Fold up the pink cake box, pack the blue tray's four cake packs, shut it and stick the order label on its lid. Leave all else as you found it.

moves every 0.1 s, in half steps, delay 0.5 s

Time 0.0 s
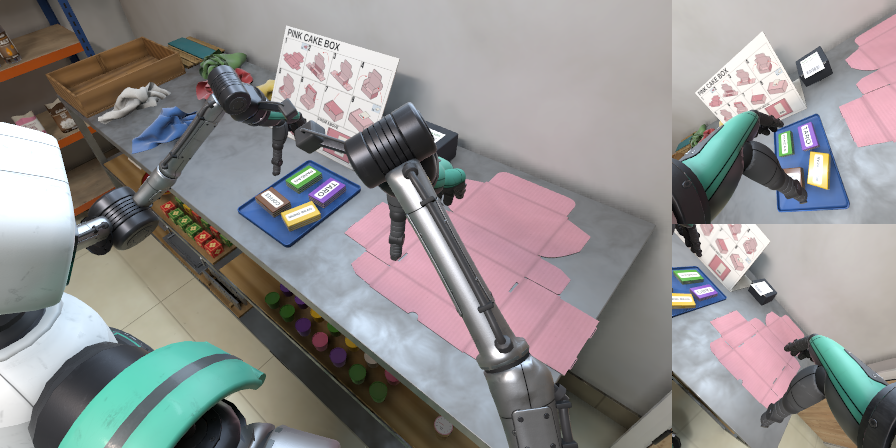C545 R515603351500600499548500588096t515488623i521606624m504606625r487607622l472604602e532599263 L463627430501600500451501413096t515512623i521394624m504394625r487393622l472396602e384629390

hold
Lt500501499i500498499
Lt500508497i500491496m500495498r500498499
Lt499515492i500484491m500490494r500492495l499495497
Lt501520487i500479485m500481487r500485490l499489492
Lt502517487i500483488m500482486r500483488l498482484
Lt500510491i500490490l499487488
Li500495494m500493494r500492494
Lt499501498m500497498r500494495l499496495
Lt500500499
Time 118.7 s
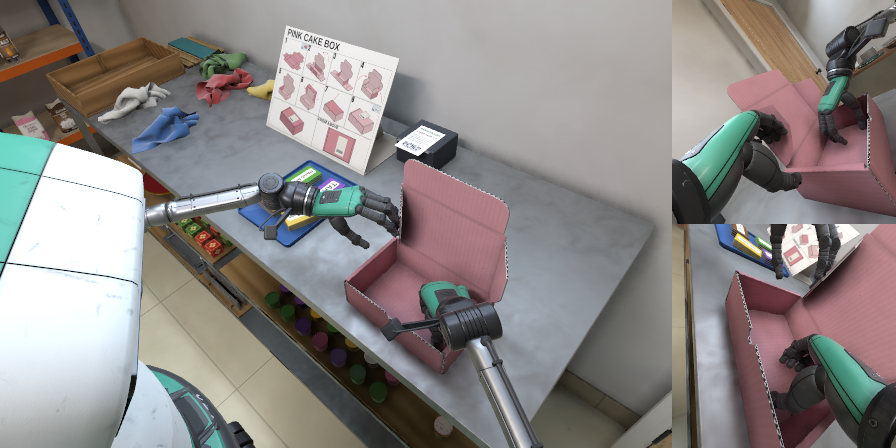C545 R525672353500600508493492599046t514516624i521578625m504578626r488578621l472580609e543628242 L504648387565574484428567518062t515492625i521414626m504416626r488414621l472412610e377624378

Rt504498500 L504502500e518554469
Lm501497500e522556465
L504502502500502500500e528558460
Le534556456
Lm500497500e526540468
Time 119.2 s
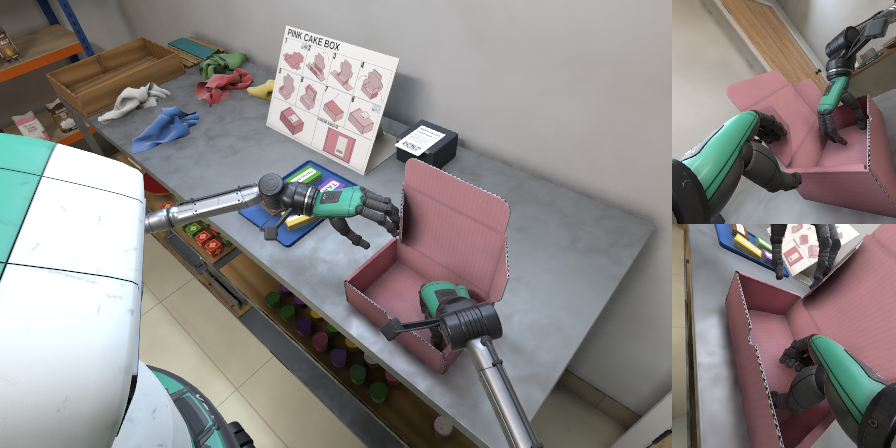C545 R525672353500600508493492599047t515516625i521578625m504578626r488578621l472580609e543628242 L505648387566574484428568518062t515492625i521414626m504415626r488414621l472412610e378631374

Rt503498501 L502502502500500502500
hold
hold
Rt503497502 L498502504
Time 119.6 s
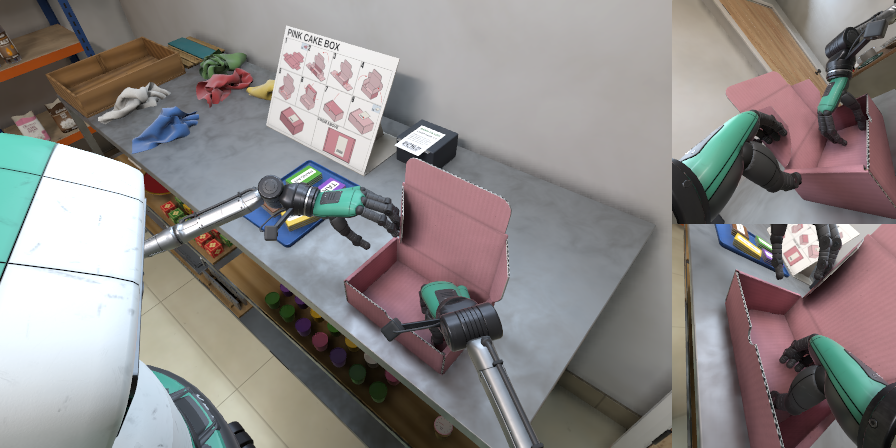C545 R525672353500600508493492599047t515516624i521578625m504578626r488578621l472580609e543628242 L505648387566573483429568518062t515492625i521414626m504415625r488414621l472412610e383643366

L469500522500500502500
L436496542500500504500
L423490549503496510500m500499500
R500524496 L426486544503490518500m500502500
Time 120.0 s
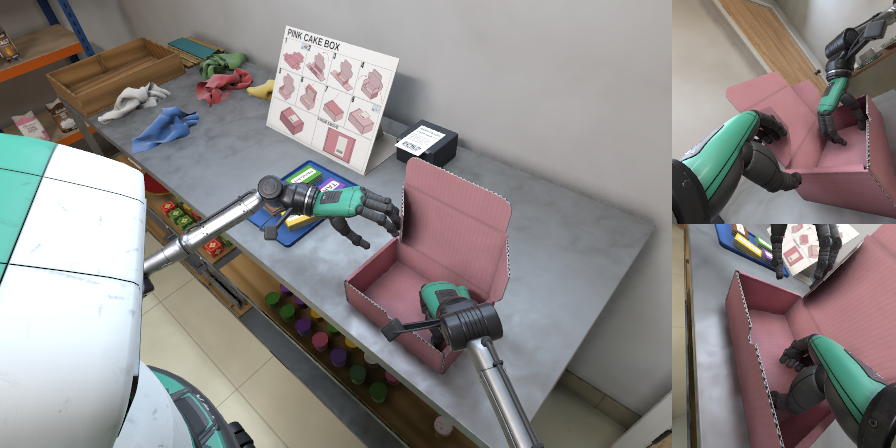C545 R525672353500600508493492599047t515516624i521578625m504578626r488578621l472580609e543628242 L504648387566574484429568518062t515492625i521414626m504414625r488414621l472412610e384645364

R500512496 L434482538503484526500
R498492494 L442480529504482530500t500503500i500497500m500499500r500497500l500497499
R491454490504496502500t503496500e511478487 L445484521504482532500
R487414483506490502500t501498499 L447490515504482534500
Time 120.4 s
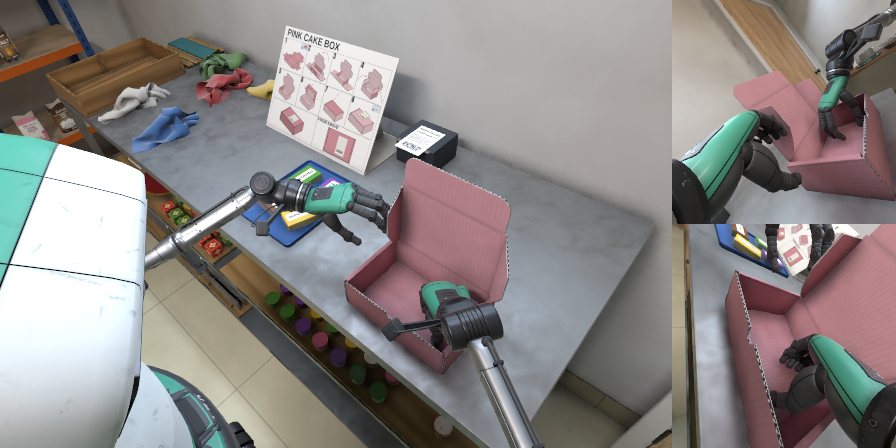C545 R525672353499600508493492599046t515516625i521578625m504578626r488578621l472580609e543628242 L494647394564576485426565518063t515492625i521415626m504412625r488414621l472412610e377642365

R488398473506484502500t498501499 L448500507502484536500
R498410462506482502500t497502499 L452508503502488536500
R519432445512480503500 L454516499502490536500
R540454426514478505500 L460516498502490534500
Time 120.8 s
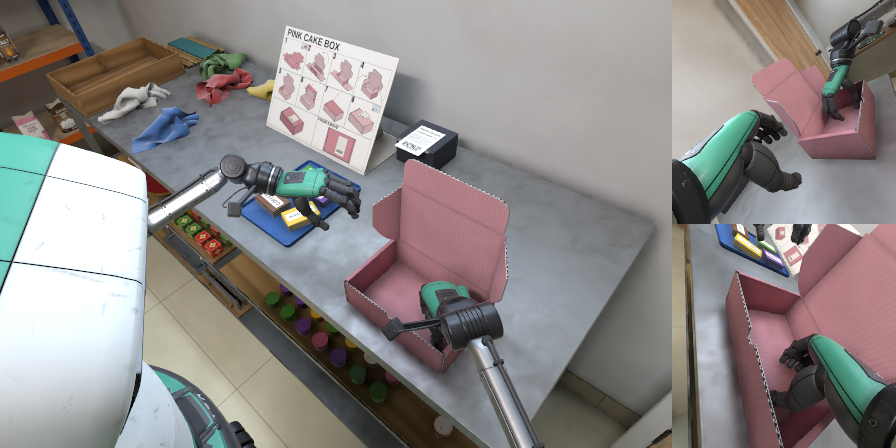C545 R524671353499600507493493599048t517515626i521578625m504578626r488578621l472580609e544627241 L482644400552585493415552511065t515493625i521413626m504413625r488412621l472411609e365630368

R555468413516478505500 L474512497499494522500
R561474410518478505500t500497500i500503500m500503500r500503500l500503500 L490502497501498510500
R569476416518482507500t500492500i500508500m500508500r500508500l500507500 L498500498500500502500
R578476425518486507500i500507500 L500500500
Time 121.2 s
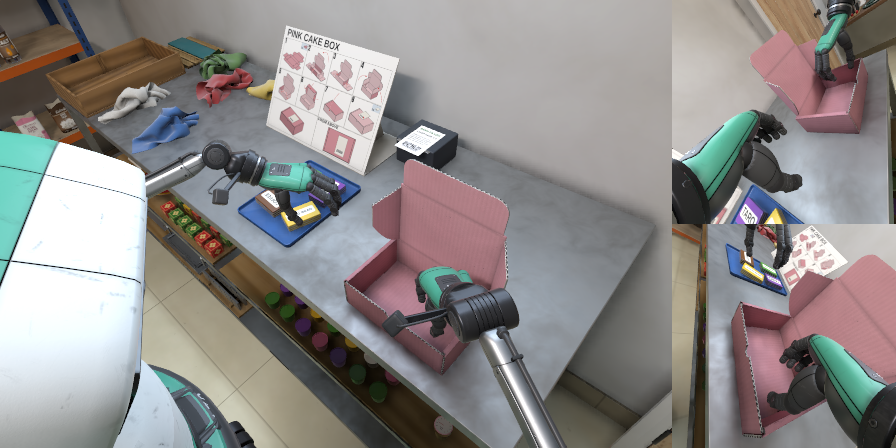C545 R523652347497599512482488598048t516515624i521578625m504578626r488578621l472580609e547619233 L471645402530595499405530502068t515494625i521412626m504412625r488411621l472409609e358617371

R586476433516490507500l500504500
R591478441514494507500
R589478447514496507500
R579480453512496505500
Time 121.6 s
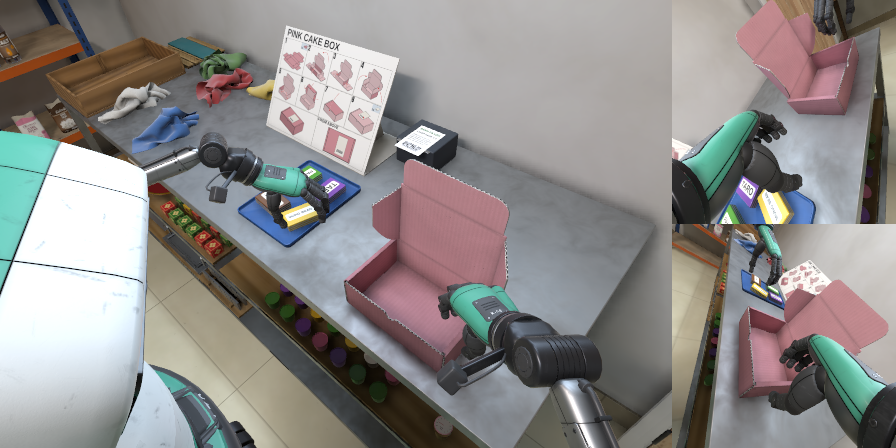C545 R534646330492597523468475591050t515514624i521579625m504579626r488580621l472582610e545609211 L466647401517599500401517499068t515494625i521412626m504412625r488411621l472409609e357613372

R554486467508496504500
R531492482504498502500
R512498493
hold
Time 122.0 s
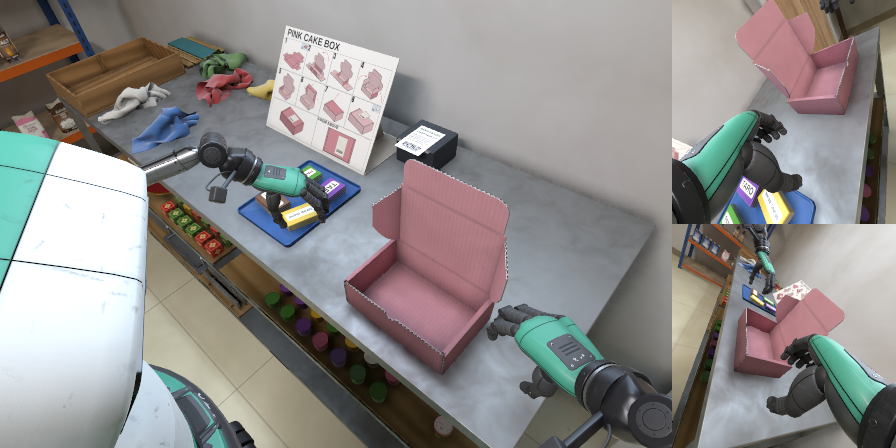C545 R550641317485593534464463586062t515508624i521585625m504586626r488586621l472588610e541602202 L466647401517599500401517499068t515494625i521412626m504412625r488411621l472409609e357613372

hold
hold
hold
R498500498 L498498498
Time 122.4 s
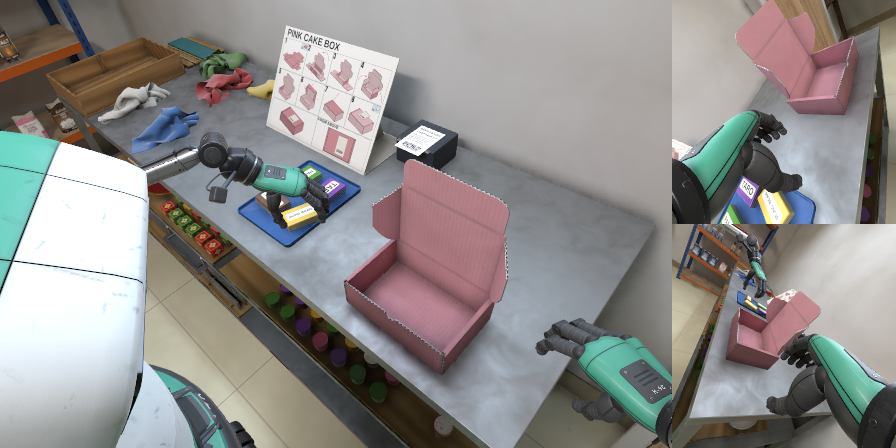C545 R560639312483590539464457583062t515508624i521585625m504586626r488586621l472588610e541602201 L466647401517599500401517499068t515494625i521412626m504412625r488411621l472409609e357613372

R496500498
L498498498
hold
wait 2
R500488500e498494500 L500488498e502496498
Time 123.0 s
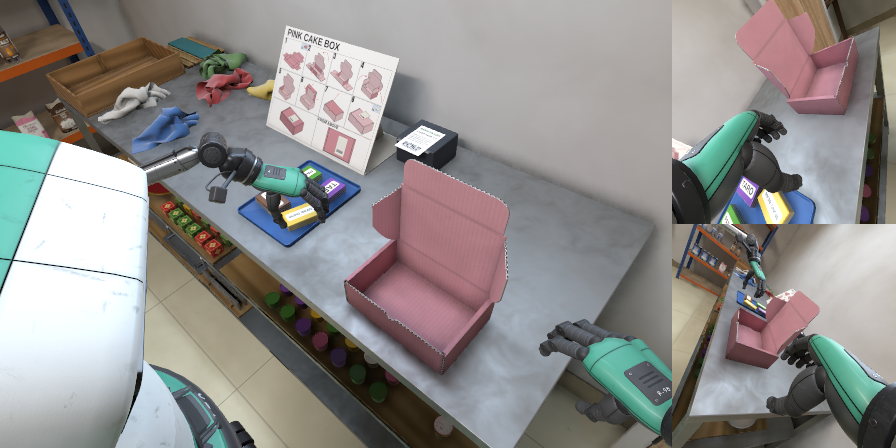C545 R560639311483591539464458583062t515508624i521585625m504586626r488586621l472588610e540601201 L466647401517599500401517499068t515494625i521412626m504412625r488411621l472409609e357613372

R500470500502500500500e494494500 L500470498e504490494
R498452498e490494503 L498452500e506480492
R498448496e488504507 L498448500e506474492
R500448498e487514513 L498448498e508472494
R500456500e485522519 L500454500e508474494
R500470502498500500500e481526523 L500470502e508478492
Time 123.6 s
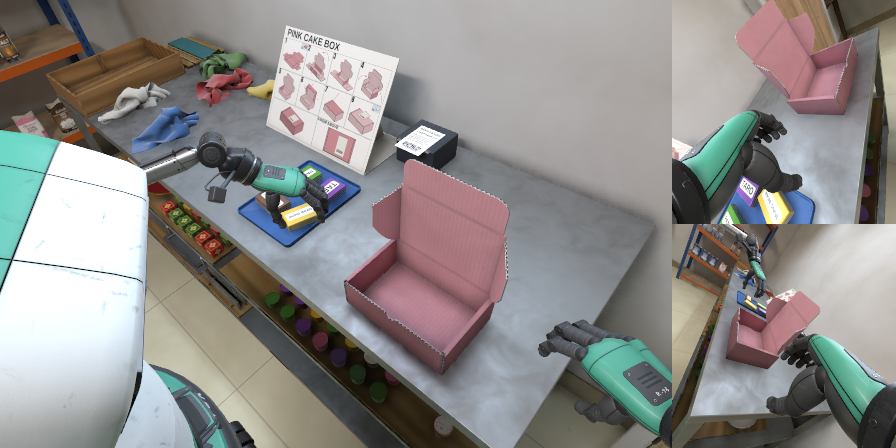C545 R560636312483590539464457583062t515508624i521585625m504586626r488586621l472588610e540600201 L466644401517599500401517499068t515494625i521412626m504412625r488411621l472409609e357612372

R500488502e481534525 Le506488492
Re487528519
R500506500
hold
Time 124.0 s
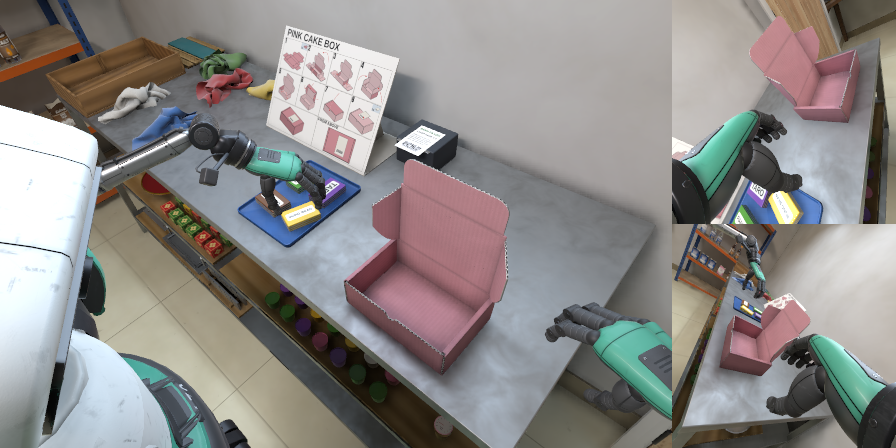C545 R560626311483590540464457583062t515508624i521585625m504586626r488586621l472588610e537602203 L466635401517599500401517499068t515494625i521412626m504412625r488411621l472409609e358606370

hold
L486510527500488502500
L469522552498474506500
L460530566496466508500
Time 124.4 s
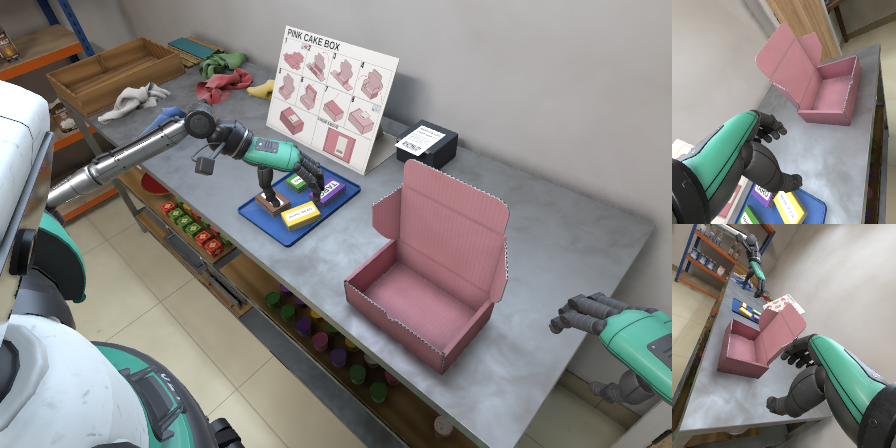C545 R560624311483591539464457583062t515508624i521585625m504586626r488586621l472588610e534607206 L466632401517599500401517499068t515494625i521412626m504412625r488411621l472409609e359605369

L460532568496466508500
R500498500 L460530568498466508500
L460530566498466508500
L460530566498466508500
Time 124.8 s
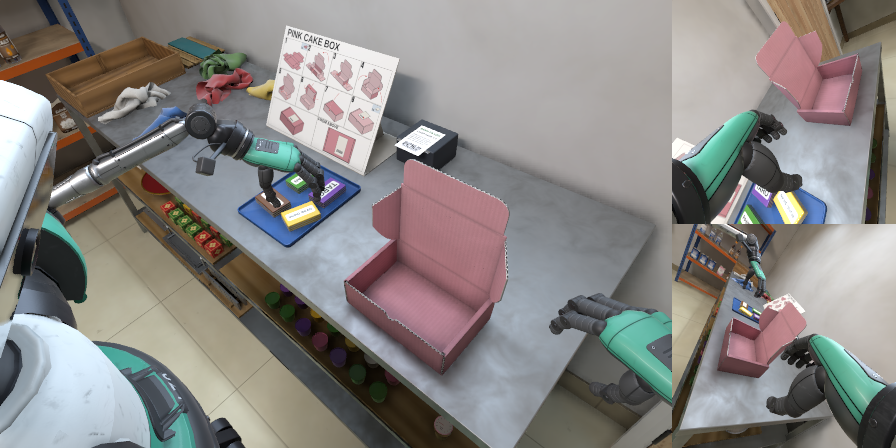C545 R560624311483591539464458583062t515508624i521585625m504586626r488586621l472588610e535607206 L463635406515599501402515491068t515494625i521412626m504412625r488411621l472409609e358604369

L460530568498466506500
L460530568498468506500
L462532566498468508500
L464528562498468508500
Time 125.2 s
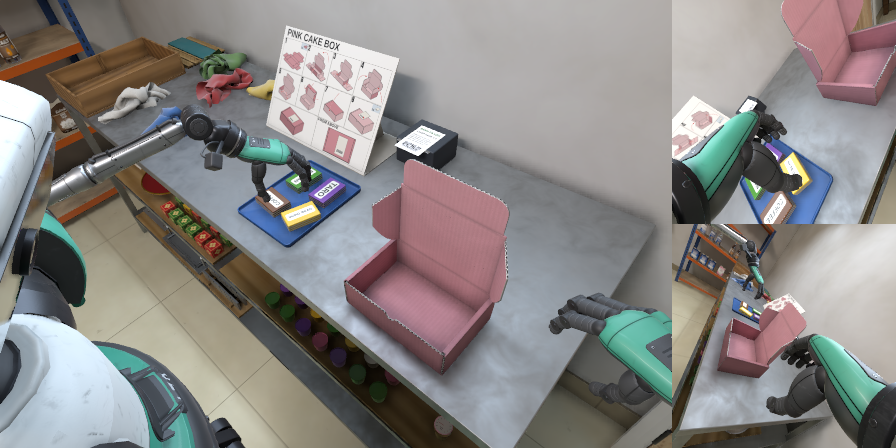C545 R560624311483591539464458583062t515508624i521585625m504586626r488586621l472588610e535607206 L456641418510600501405510470068t515494625i521412626m504412625r488411621l472409609e356603368

L467524556498472508500
L476516539500480504500
L487510521500490502500
hold
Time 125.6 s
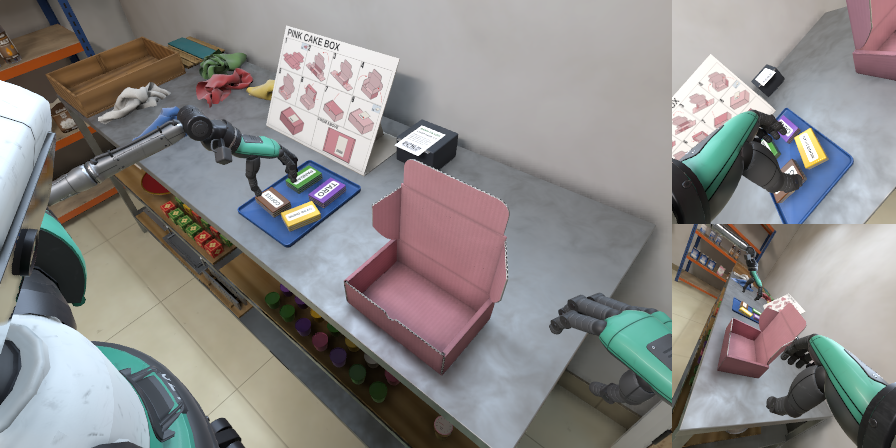C545 R560624311483591539464458583062t515508624i521585625m504586626r488586621l472588610e535607206 L446648434504600500416503446068t515494625i521412626m504412625r488411621l472409609e358604369

hold
L500498500
hold
hold
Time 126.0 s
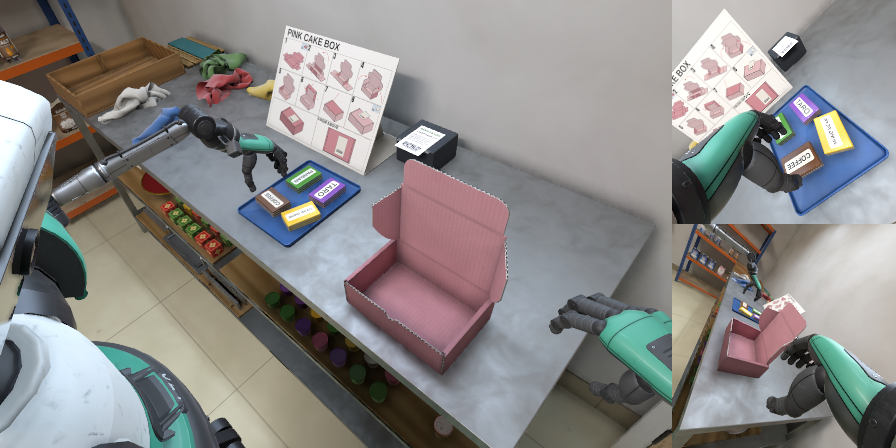C545 R560624311483591539464458583062t515508624i521585625m504586626r488586621l472588610e535607206 L442652442501600500424500434068t515494625i521412626m504412625r488411621l472409609e361605370

hold
L502534504
L504568508500502500500
L504576506
L502558504
L500546500
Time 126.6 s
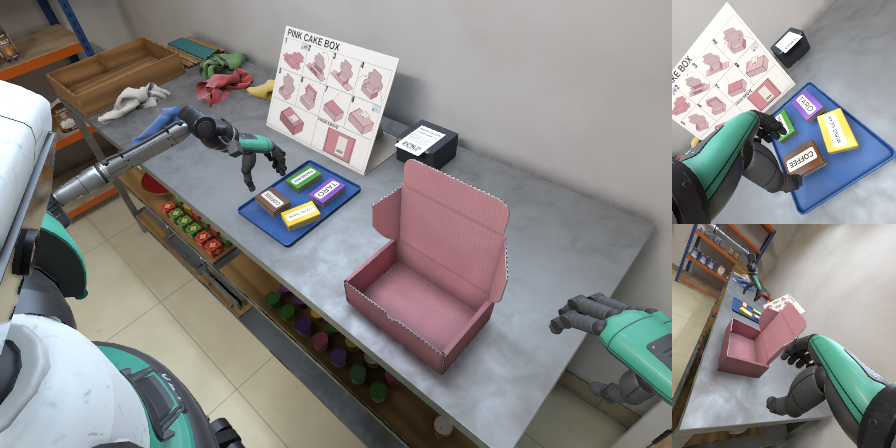C545 R560624311483591539464458583062t515508624i521585625m504586626r488586621l472588610e535607206 L441652443500600500425500434068t515494625i521412626m504412625r488411621l472409609e361605370

L498540498
L500524500
hold
hold
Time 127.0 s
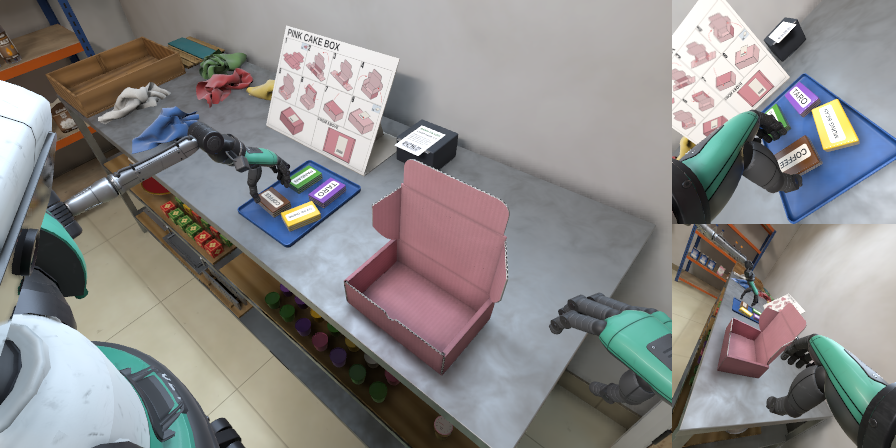C545 R560624311483591539464458583062t515508624i521585625m504586626r488586621l472588610e535607206 L442665444500600499424500435068t515494625i521412626m504412625r488411621l472409609e365611369

Lt500499500i500501500m500503500r500503500l500504501
Lt500493500i500507500m500508500r500509500l500510501
L498500500t500489500i500510500m500512500r500512500l500511500
Lt500490500i500510500m500505500r500505500l500503500
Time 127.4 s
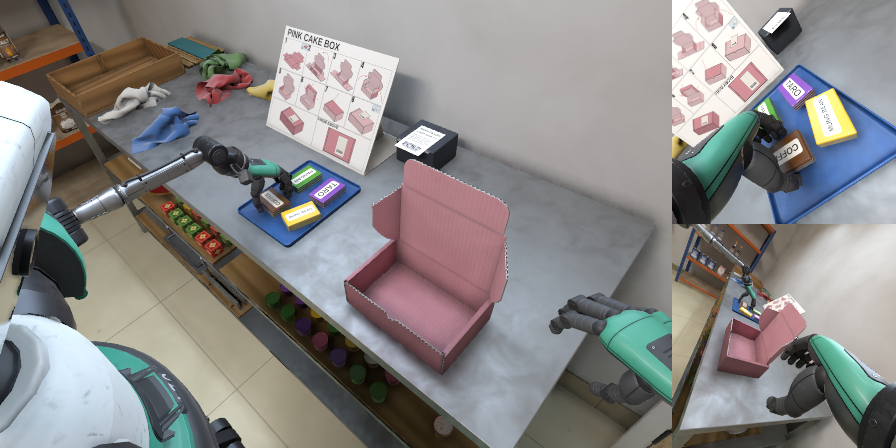C545 R560624311483591539464458583062t515508624i521585625m504586626r488586621l472588610e535607206 L442671444500600499424500435068t515494625i521412626m504412625r488411621l472409609e366613368

L500500500t500502500i500504500m500505500r500504500l500502500
Lt500499500i500501500m500501500r499500500l500504500
Lt500492499i500503499m500503499r500501500
Lt501485498i500505499r500502500
Lt501485498i500506499m500503499
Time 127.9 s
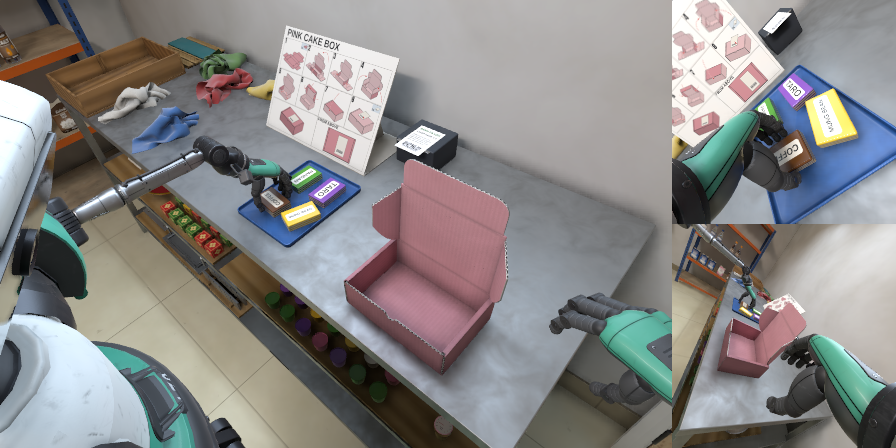C545 R560624311483591539464458583062t515508624i521585625m504586626r488586621l472588610e535607206 L442671444500600500424500435052t515488625i521420626m504420626r488421621l472420609e366613368

Lt500485498i500508499m500506499l500502500
Li500509499m500507499
hold
hold
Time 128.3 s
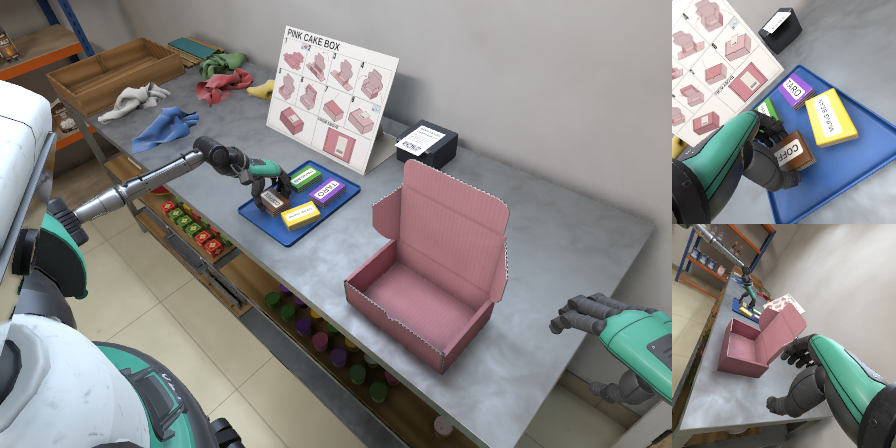C545 R560624311483591539464458583062t515508624i521585625m504586626r488586621l472588610e535607206 L442671444500600500424500435051t515487625i521421625m504421625r488421622l472423609e366613368

L500462500
L500428498
L506412494
L513426479
L530444456
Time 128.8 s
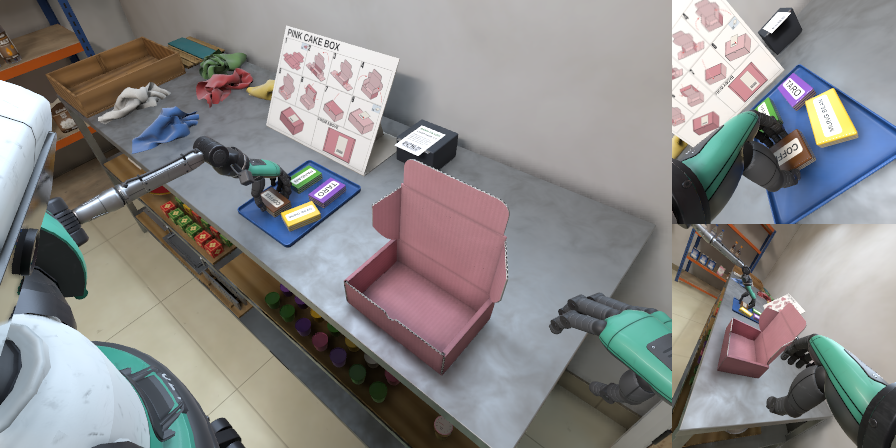C545 R560624311483591539464458583062t515508624i521585625m504586626r488586621l472588610e535607206 L442671444500600499424500435050t516487624i521421625m504422625r488421622l472425609e366613368

L544466433500498502500
L557484415
L563492406500496500500
L566494402
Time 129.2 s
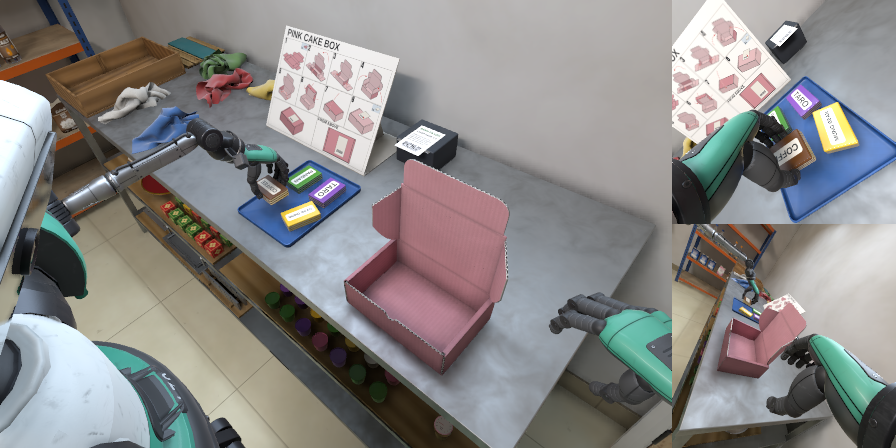C545 R560624311483591539464458583062t515508624i521585625m504586626r488586621l472588610e535607206 L444655441500600500424500435050t516487624i521421625m504422625r488421622l472425609e363608370

L567494404500496500500
L565496404
L565496404498498500500
L564496402498498500500
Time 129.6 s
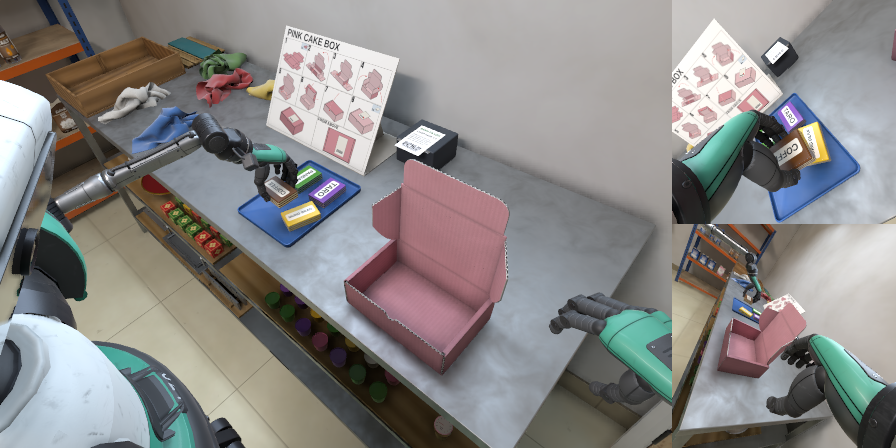C545 R560624311483591539464458583062t515508624i521585625m504586626r488586621l472588610e535607206 L453651426500600500425500433050t516487624i521421625m504422625r488421622l472425609e361608369

L567494404500498500500
L567494404500498500500
L567494406500498500500
L569496408500498500500
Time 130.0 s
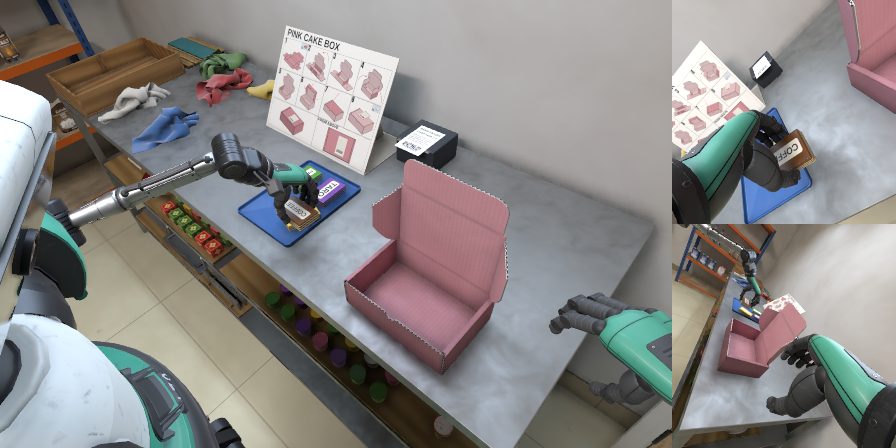C545 R560624311483591539464458583062t515508624i521585625m504586626r488586621l472588610e535607206 L468650404500600500427500432050t516487624i521421625m504422625r488421622l472425609e367615368

L571498412500498500500
L577500415498498500500
L584502421498498500500
L590502427500498500500e601516480
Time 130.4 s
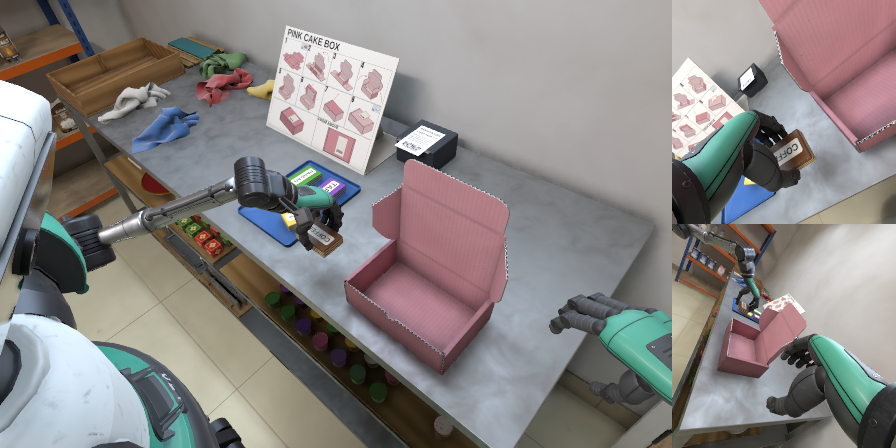C545 R560624311483591539464458583062t515508624i521585625m504586626r488586621l472588610e535607206 L480649387500600500428500430050t516487624i521421625m504422625r488421622l472425609e379624366

L594502432e601506478
L599504444
L604504454
L600506464
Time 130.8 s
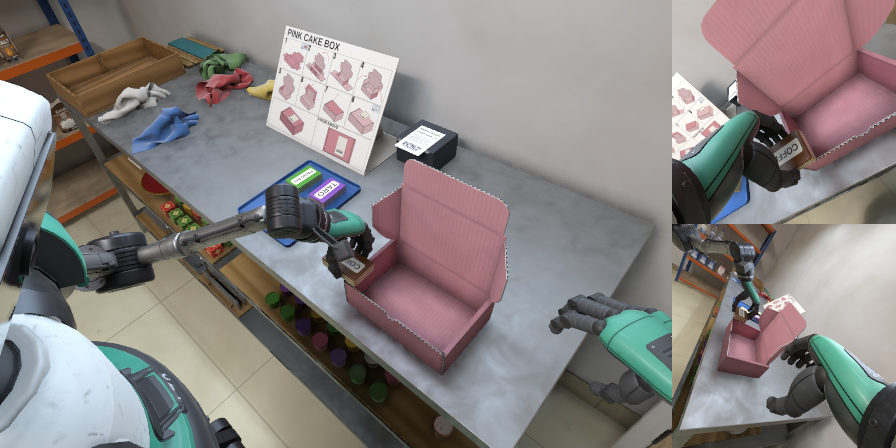C545 R560624311483591539464458583062t515508624i521585625m504586626r488586621l472588610e535607206 L495649369500600499429499429050t516487624i521421625m504422625r488422622l472425609e398630362

L588504471t498485498i500508499
L561502482
L534500492
L512500499
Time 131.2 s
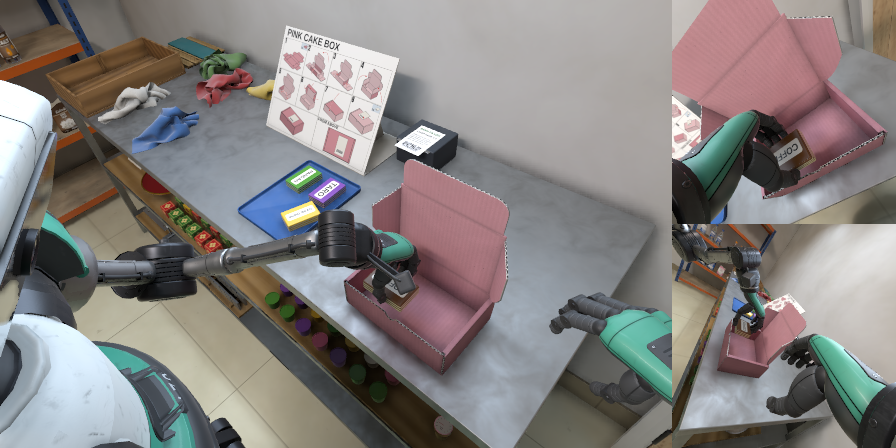C545 R560624311483591539464458583062t515508624i521585625m504586626r488586621l472588610e535607206 L518650356499600500430499429050t516487624i521421625m504422625r488422622l472425609e419631356

hold
L500500500
hold
L500504500t501485498r500503499
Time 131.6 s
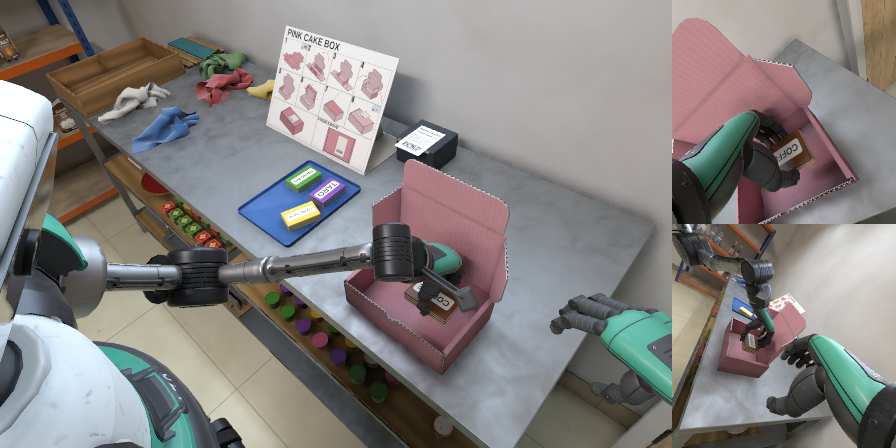C545 R560624311483591539464458583062t515508624i521585625m504586626r488586621l472588610e535607206 L529651352499600500430499429050t514487624i521422625m504422625r488421622l472425609e431628351

L500534502
L500568504500498500500
L502584504e484516493
L502578504
L500558502
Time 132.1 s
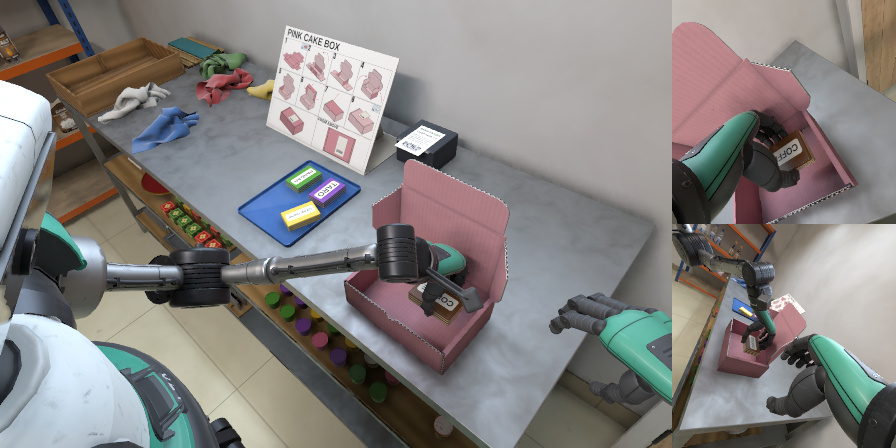C545 R560624311483591539464458583062t515508624i521585625m504586626r488586621l472588610e535607206 L530651352500600500430500429050t514487624i521422625m504422625r488421622l472425609e431628351

L500540500t500488499i500506500m500504500r500501500
L500518500t500496500i500502500m500501500
L498508500t500501500i500499500m500499500r500499500l500499500
Li500498500m500498500r500498500l500498500
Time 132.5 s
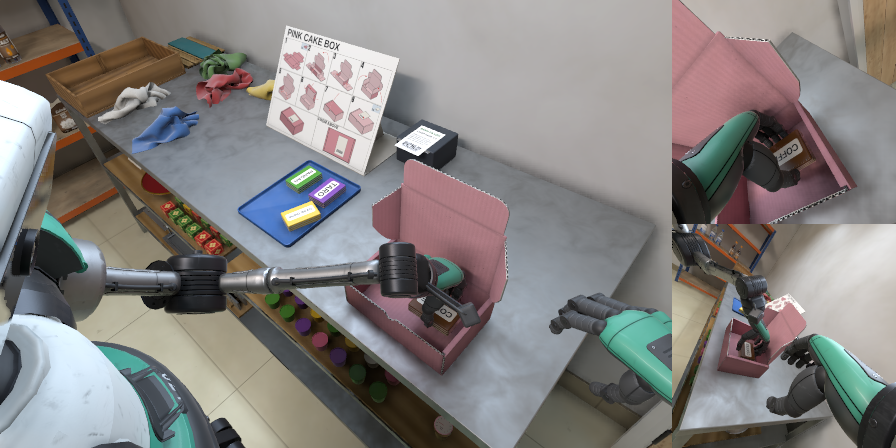C545 R560624311483591539464458583062t515508624i521585625m504586626r488586621l472588610e535608206 L530664353500600500430500428050t515487624i521422625m504422625r487422621l472425609e429631349

Lt500502500i500498500m500498500r500498500l500497500
Lt500502500i500498500m500498500r500497500l500497500
Lt500505500i500494500m500494500r500494500l500493500
Lt500504500r500494500l500489500
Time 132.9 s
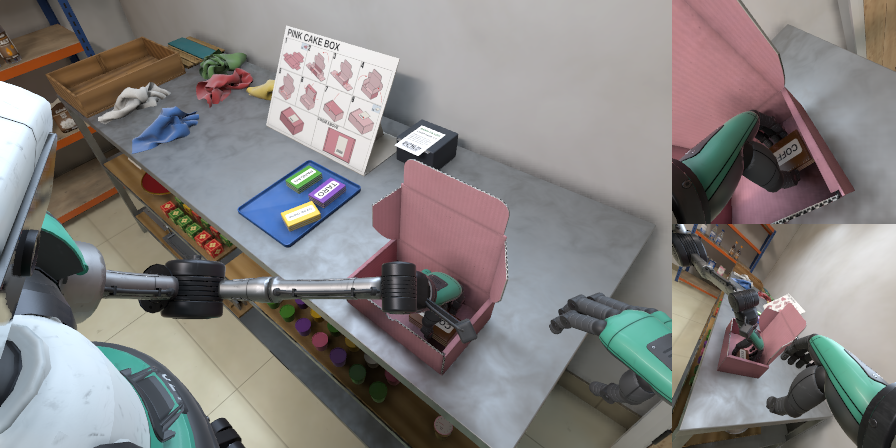C545 R560624311483591539464458583062t515508624i521585625m504586626r488586621l472588610e535607206 L530671353500600500430500428052t515488624i521421625m504421626r487422621l472425609e428632348

Lt500502500l501491500
hold
hold
hold
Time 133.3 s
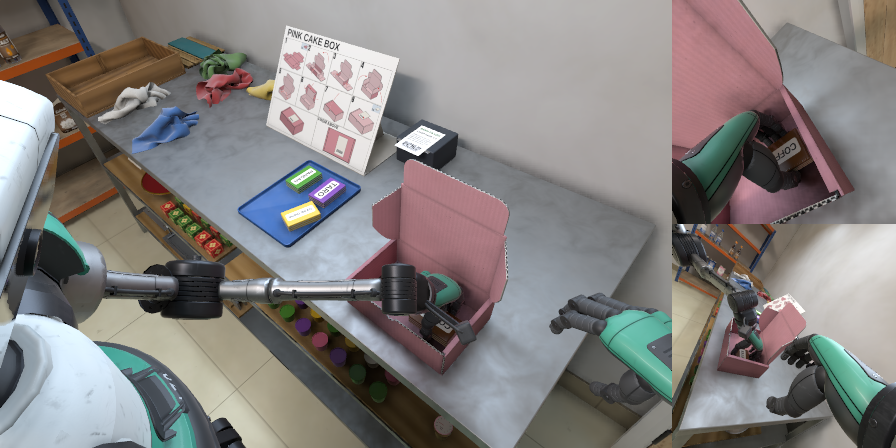C545 R560624311483591539464458583062t515508624i521585625m504586626r488586621l472588610e535607206 L530672353500600500430500428056t515490624i521419625m504419626r487419621l472422609e428632348

L500454500
L498412500l500499500
L488392499
L470408500
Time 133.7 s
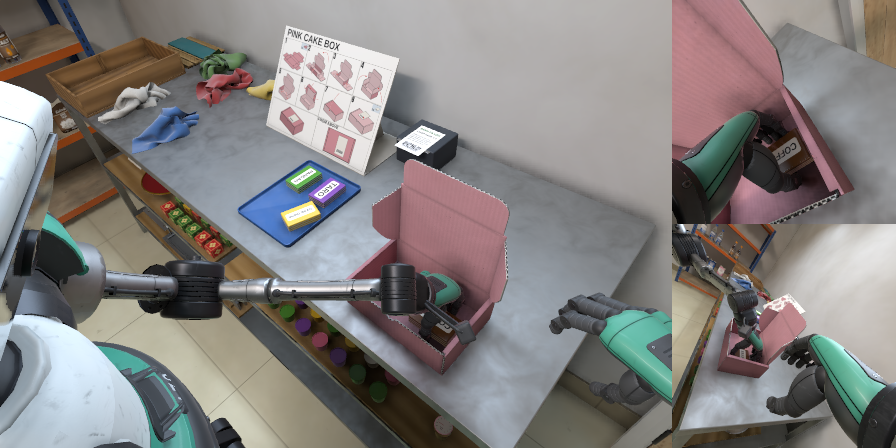C545 R560624311483591539464458583062t515508624i521585625m504586626r488586621l472588610e535607206 L530671353500600500430500428064t515493624i521414625m504414626r487414621l473411609e428632348

L437438514e460498532
L408470529
L392492542500496502500
L393498548500492502500
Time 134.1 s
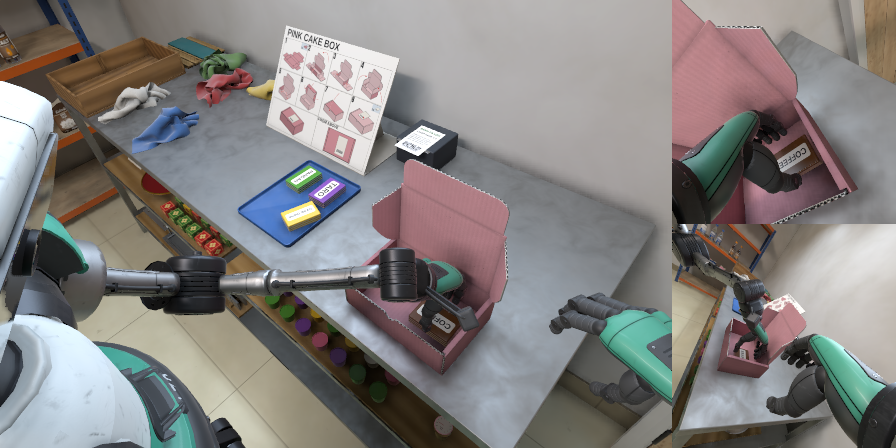C545 R560624311483591539464458583062t515508624i521585625m504586626r488586621l472588610e535607206 L529655353500600500430500428064t515493624i521414625m504414626r487414621l473412609e429630350

L399498558500484502500
L404500568498478502500
L412500577498470502500e423492518
L419502583500466500500
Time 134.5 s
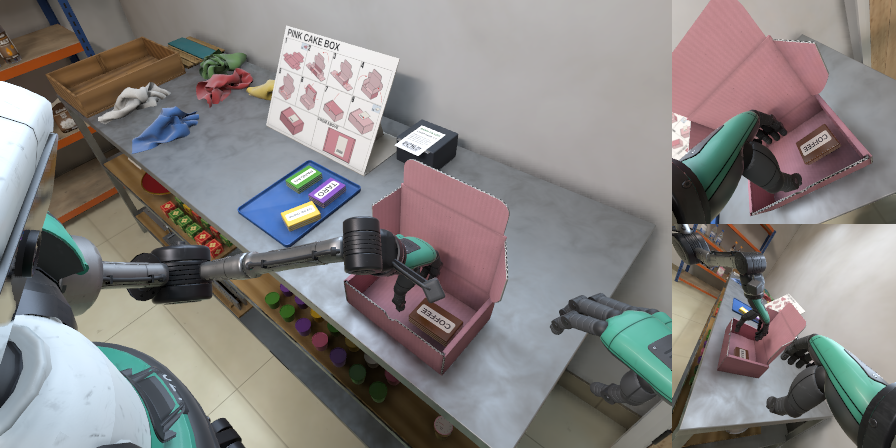C545 R560624311483591539464458583062t515508624i521585625m504586626r488586621l472588610e535607206 L513649358501600500431501428064t515493624i521414625m504414626r487414621l473412609e417631357

L432502578502466500500
L446502569500466502500
L456502569500464502500
L458502571500462502500
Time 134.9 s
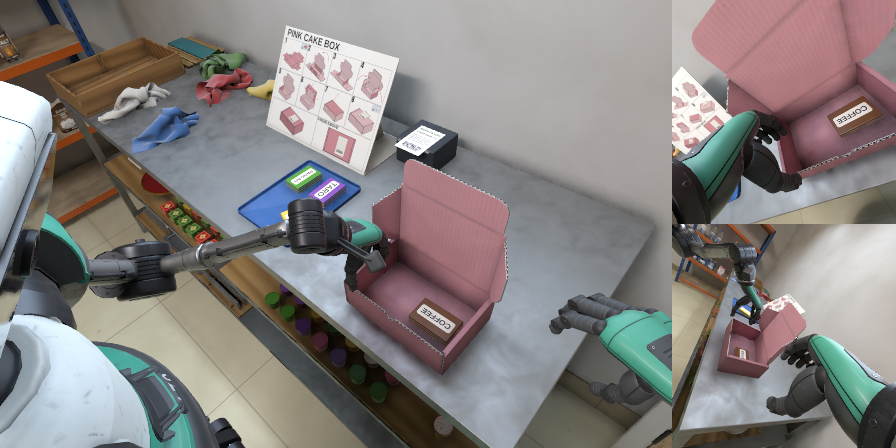C545 R560624311483591539464457583062t515508624i521585625m504586626r488586621l472588610e535607206 L492649374500600500445500416064t515493624i521414625m504414626r487414621l473412609e399631361

L458502573502460502500
L460502574502460500500
L460502574502458500500e501492510
L460502574500458500500
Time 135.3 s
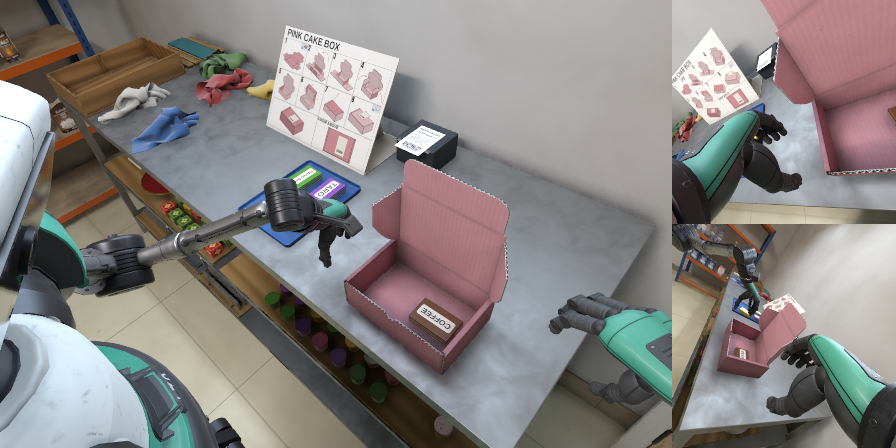C545 R560624311483591539464458583062t515508624i521585625m504586626r488586621l472588610e535607206 L482650387500600499464500407064t515493624i521414625m504414626r487414621l473412609e392630362

L460502572500460500500
L460504572502460500500
L460502572502460502500
L460502572502460502500
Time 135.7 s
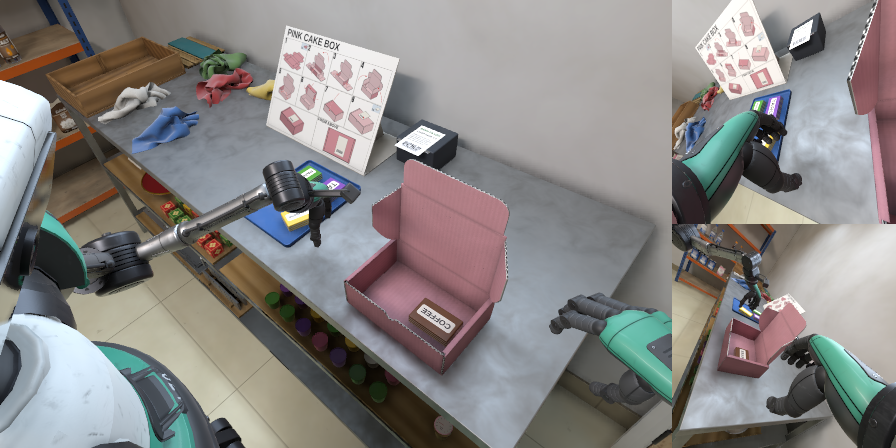C545 R560624311483591539464458583062t515508624i521585625m504586626r488586621l472588610e535607206 L474651402500600500492500400064t515493624i521414625m504414626r487414621l473412609e391629363

L464502568500462500500
L466502562502466500500
L476500541502476500500
L487500523502488500500
